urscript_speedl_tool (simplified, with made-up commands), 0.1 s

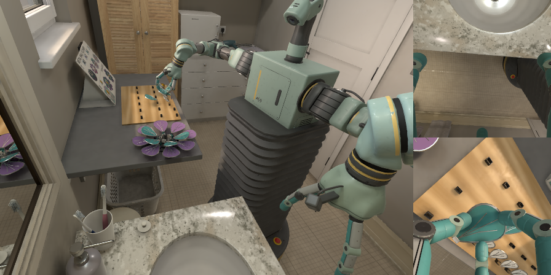R -183 494 1114, -42 91 -7, -57 -20 80, 42, tips 0 -24 146, 26 16 146, -28 16 146. L 264 368 245, 0 100 0, -79 0 61, 142, tips 0 82 147, 71 -41 147, -71 -41 147. Base. Camera 645, 5 58 81, 100 -9 0

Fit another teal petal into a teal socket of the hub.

right: speedl(in_tool([0.217, -0.191, 0.036, -0.50, -0.42, 1.28]), a=5)
right: rq_move(206)
right: set_thumb([0.000, 0.000, 0.000])
right: set_index([0.000, 0.000, 0.000])
right: set_middle([0.000, 0.000, 0.000])
left: speedl(in_tool([0.008, 0.005, 0.002, 0.00, 0.00, 0.00]), a=5)
left: rq_move(0)
left: set_thumb([0.000, 0.000, 0.000])
left: set_index([0.000, 0.000, 0.000])
left: set_middle([0.000, 0.000, 0.000])
set_base([0.000, 0.000, 0.00])
